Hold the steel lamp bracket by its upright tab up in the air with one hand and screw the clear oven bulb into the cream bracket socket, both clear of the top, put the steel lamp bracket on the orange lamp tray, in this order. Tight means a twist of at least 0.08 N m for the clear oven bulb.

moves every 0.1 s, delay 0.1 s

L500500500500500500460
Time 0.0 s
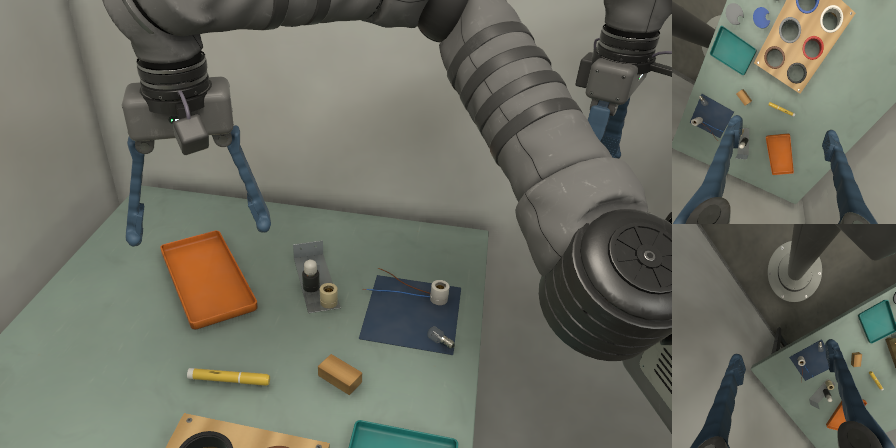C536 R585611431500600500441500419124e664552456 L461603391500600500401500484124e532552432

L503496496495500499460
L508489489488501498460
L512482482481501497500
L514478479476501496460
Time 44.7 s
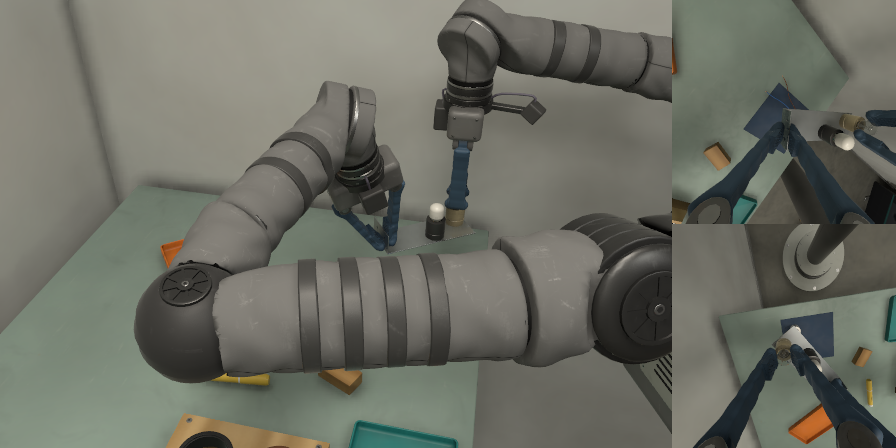C536 R546637456501600500477500403021e627585450 L517645441524593528591468526001e469593346

R500500501
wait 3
R500500501
hold
hold
R500500501500501500511
hold
hold
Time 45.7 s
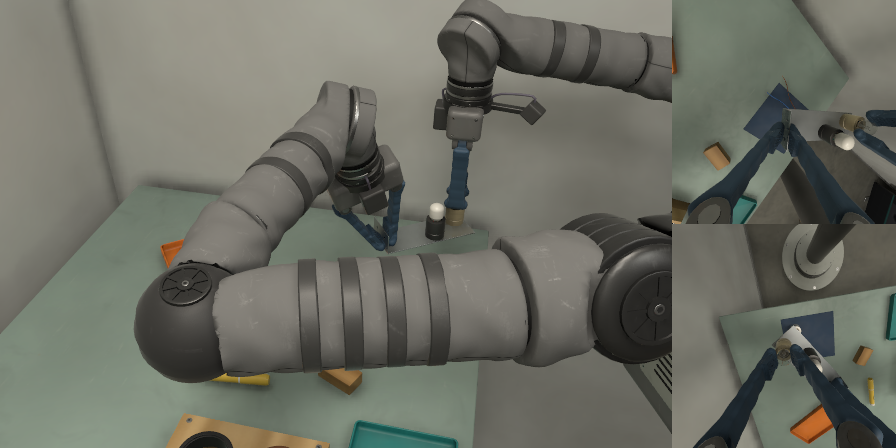C536 R546637456501600500476500403021e627585450 L517645441524593528591468526001e469593346

hold
hold
hold
R500496499
R500489499
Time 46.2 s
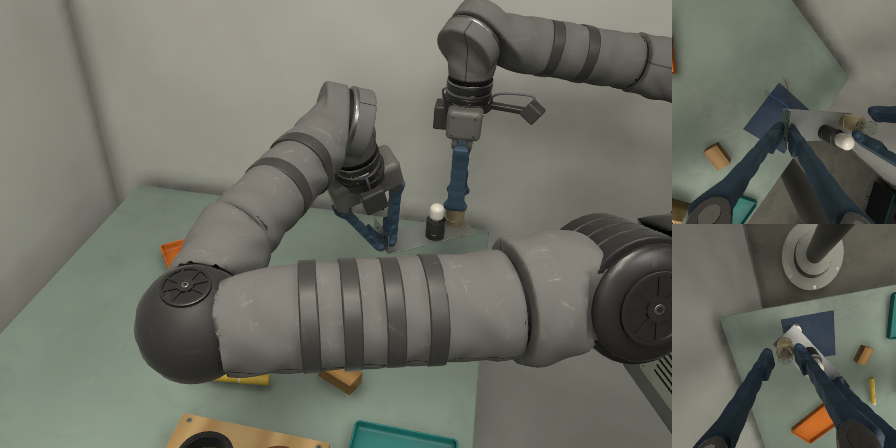C536 R546637456501600500475500403032e627585450 L517645441524593528591468526001e469593346

R500477500
R500466500
R500459500 L497499500500498500500
R500457500 L491500501500496500500
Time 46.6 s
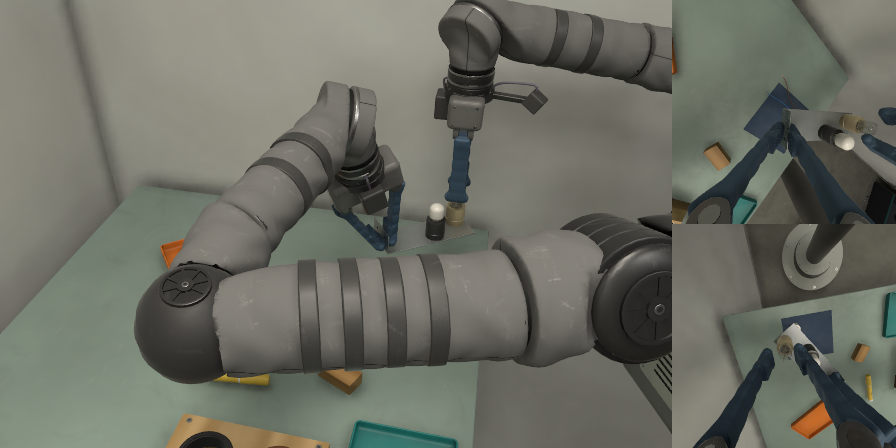C536 R546631456501600500475500403032e627581449 L517645441524593528591468526001e469593346

R500462500 L482501502500491500500
R500469500 L472503503500486499500
R500478500 L464504503500481500500
L460505503500478500500
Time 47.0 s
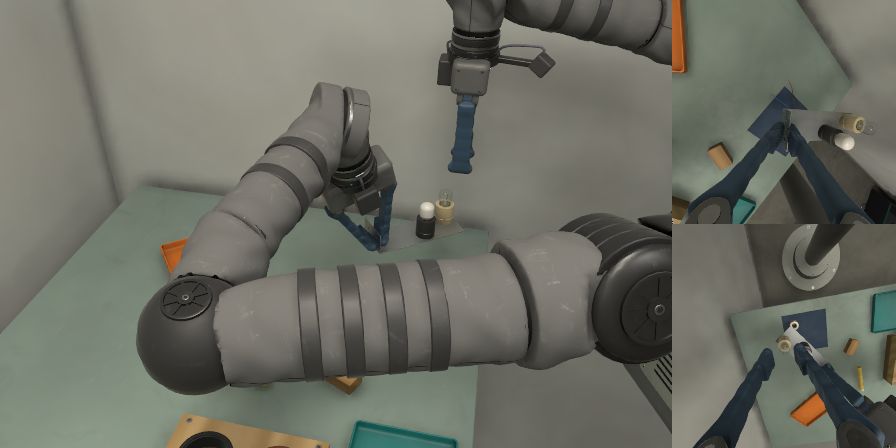C536 R546618456501600500475500403032e626572447 L512645441522593530589469533001e469597344

L460505503500476500500
L460505503500476500500
L462506503500475500500
L463506504500475500500
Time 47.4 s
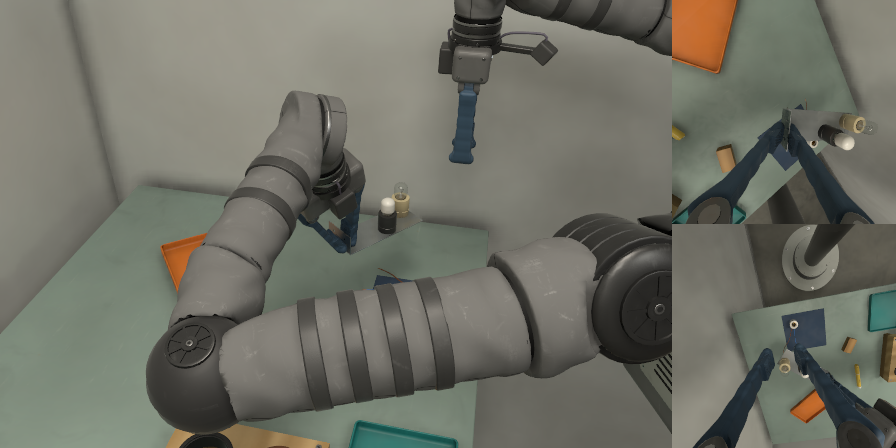C536 R546615456501600500475500403032e626570446 L500647442514593534578468554001e470605341

L464506504500475500500
L464506504501475500500
L465506504501475501500
L466507503501475501500
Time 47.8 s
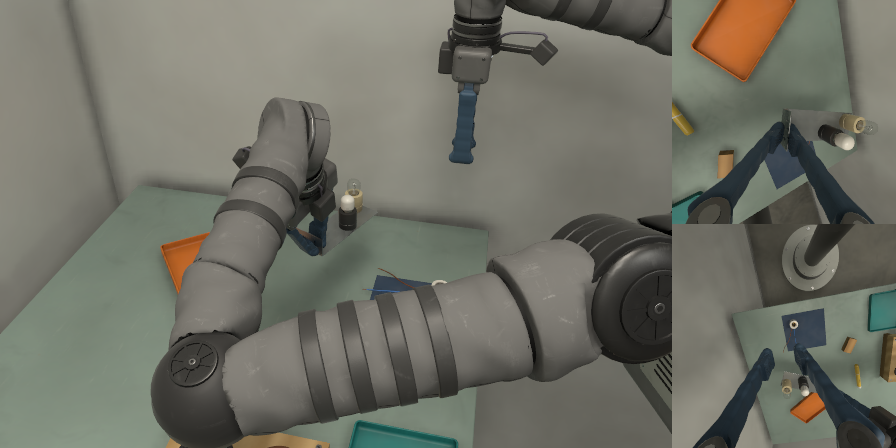C536 R546615456501600500475500403032e626570446 L489649443506593536563469571001e471608340

L467507503500475501500
L467508504500475500500e498493502
L467508504500475500500
L468509504501475500500
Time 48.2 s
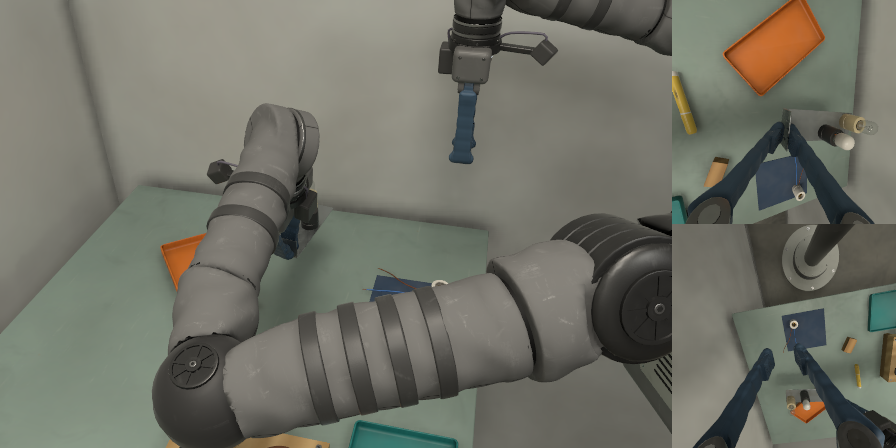C536 R546615456501600500475500403032e626570446 L477652444493593536538469587001e471608340

L468510503501475501500
L469510503501475501500
L470512503500475500500
L470513504500475500500
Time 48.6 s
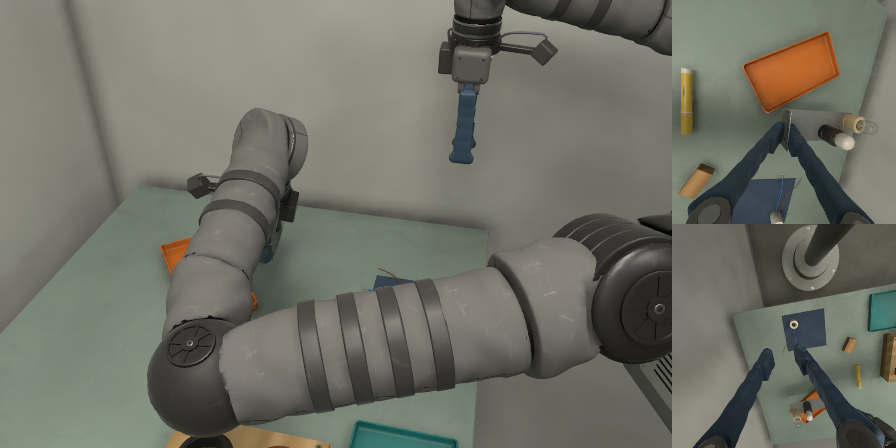C536 R546615456501600500475500403032e626570446 L467655445484593533513469594001e470605342

L471516504501475500500
L471517504501475501500
L473520503501476501500
L475522502501478501500
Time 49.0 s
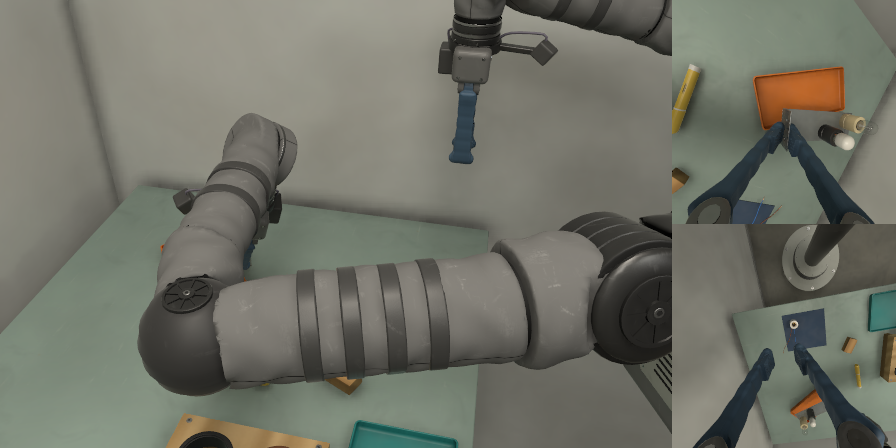C536 R546615456501600500475500403032e626570446 L458660447476593527486469594001e469595346

L480525502501482500500
L486527502
L492522502501494500500
L497514501
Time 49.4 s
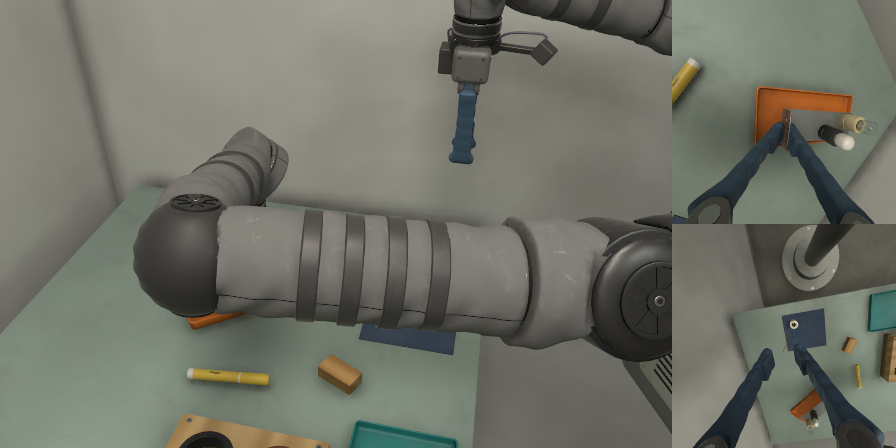C536 R546615456501600500475500403032e626570446 L450668447470593521467469589001e469581354

hold
hold
hold
hold
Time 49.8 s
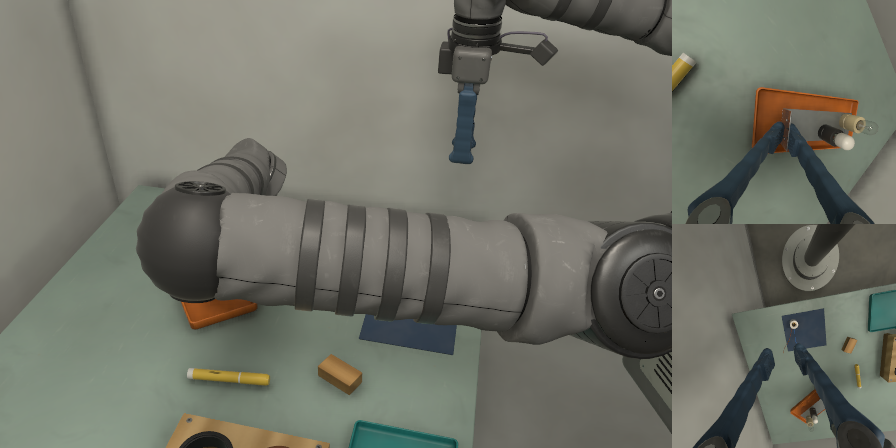C536 R546615456501600500475500403032e626570446 L450671447470593520465469588001e469580356

hold
R500500499
hold
hold
R500500499
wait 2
L500508499500501501500
L500515497
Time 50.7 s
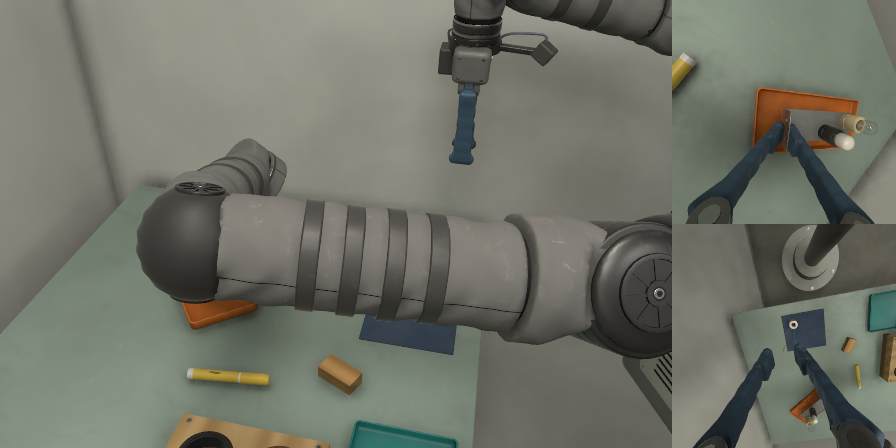C536 R546615456501600500475500403032e626570446 L450671447470593520465469588001e469580356

L500520497
L501519498501500501500
L501514500
L500510500
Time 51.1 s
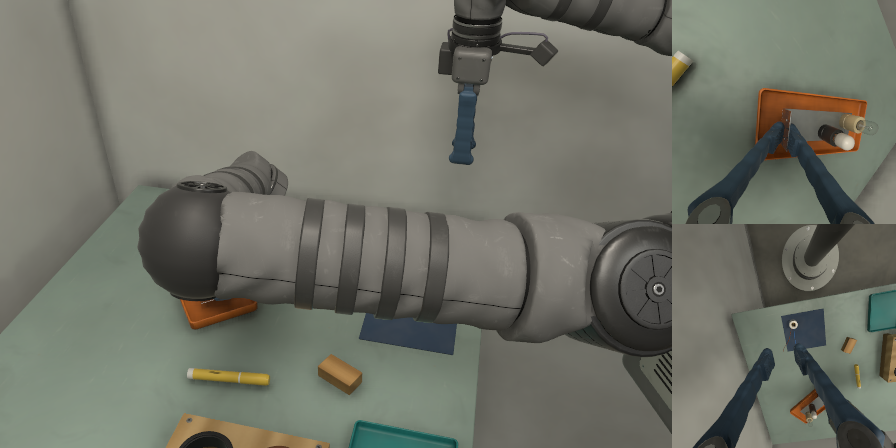C536 R546615456501600500475500403032e626570446 L450677446469593520466469589001e469580358

L500506500
L500504500500500500510
L500502500500500500508
hold
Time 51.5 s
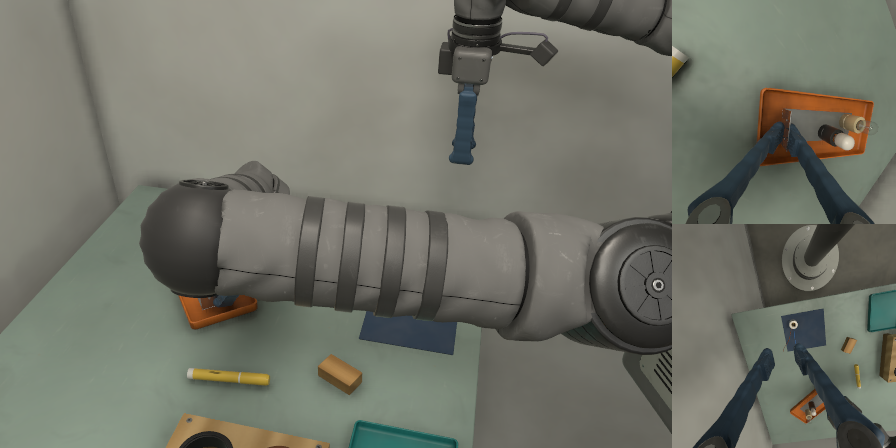C536 R546615456501600500475500403032e626570446 L450679446469593521466469589001e469581359

hold
hold
hold
hold
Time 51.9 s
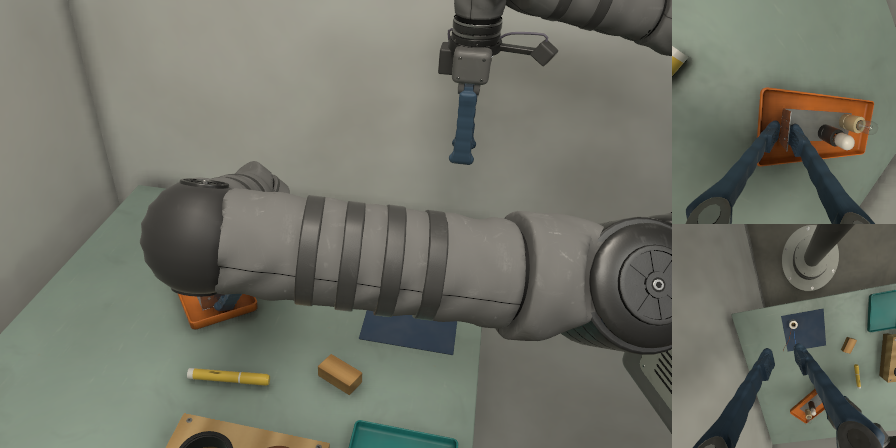C536 R546615456501600500475500403032e626570446 L450680446469593521466469589014e469580359

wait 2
L500490500
L501478500500500500540
L502461499500500500540
L505449496500500500540e499511474
L511443491500500500540e498535467
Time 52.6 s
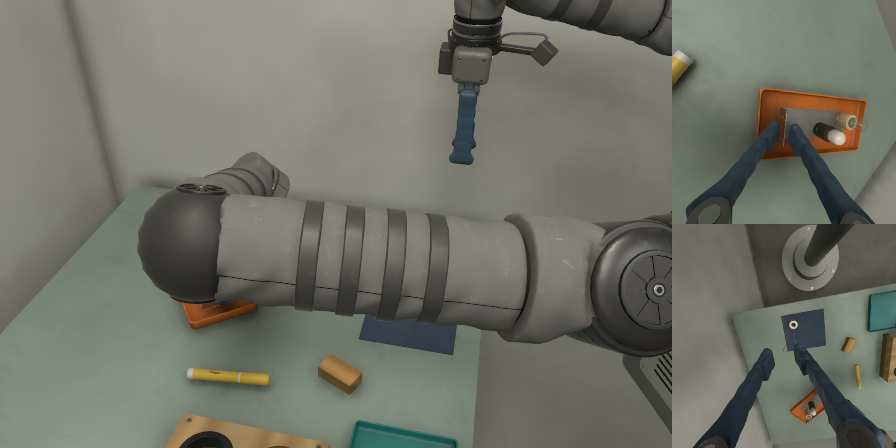C536 R546615456501600500475500403032e626570446 L450676446469593521466469589014e469581356

L519444485500500500540e500556468
L523453481499500500527e502560475
L522463480e503547483
L515477485e503526491
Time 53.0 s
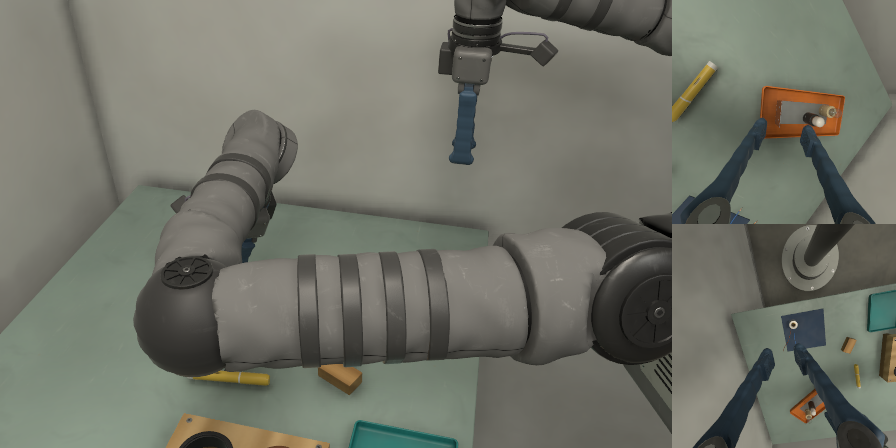C536 R546615456501600500475500403032e626570446 L455657443469593521466468589054e469595346

Le501510496
L503496496
hold
hold
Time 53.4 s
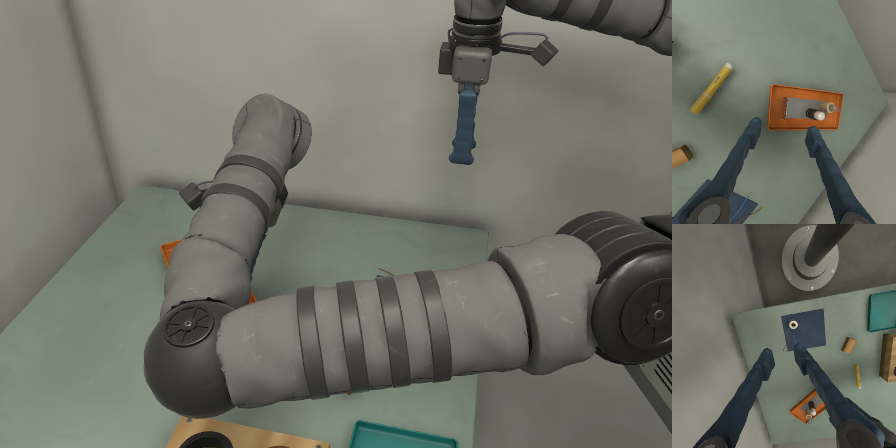C536 R546615456501600500475500403032e626570446 L458651439469593521466469589070e470602344

hold
hold
hold
hold
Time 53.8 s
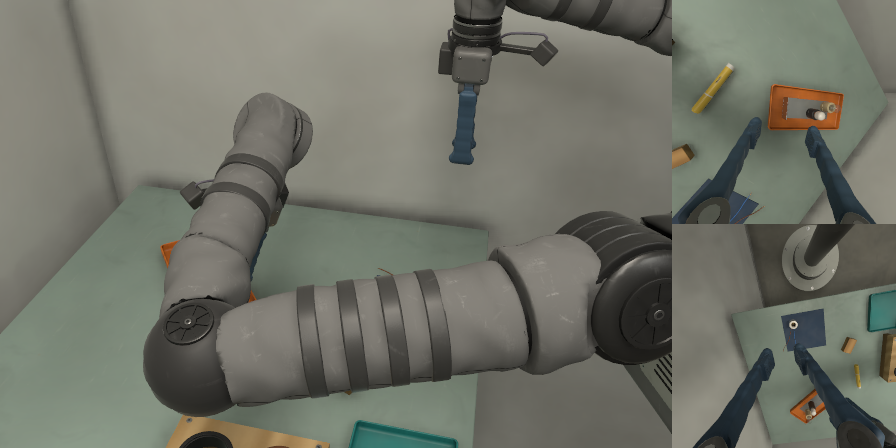C536 R546615456501600500475500403032e626570446 L458651439469593520466469589070e470601344

hold
hold
hold
hold
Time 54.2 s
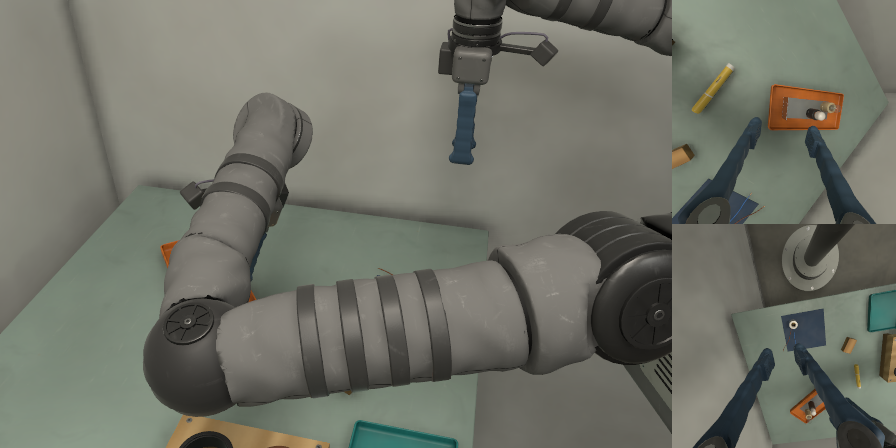C536 R546615456501600500475500403032e626570446 L458651439469593520466469589070e470601344

hold
hold
hold
hold
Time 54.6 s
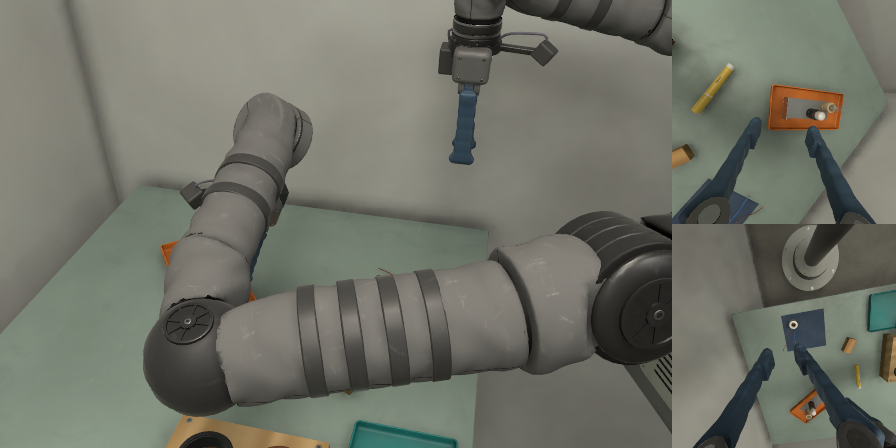C536 R546615456501600500475500403032e626570446 L458651439469593520466469589070e470601344

done
